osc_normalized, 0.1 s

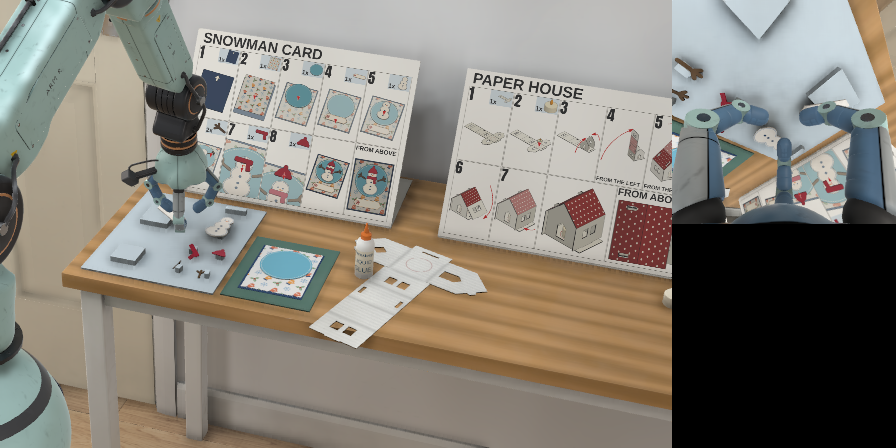R 518 146 45, 14 9 -99, 79 59 17, 38, tips 0 -27 132, 23 14 132, -23 14 133. Base. Camera -719 -980 1014, 72 47 -50, 57 -82 5

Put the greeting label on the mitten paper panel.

[0.037, 0.069, -0.001, -0.035, 0.046, 0.031, 0.47, 0.000, 0.000, 0.000, 0.000, 0.000, 0.000, 0.000, 0.000, 0.000, 0.000, 0.000, 0.000]
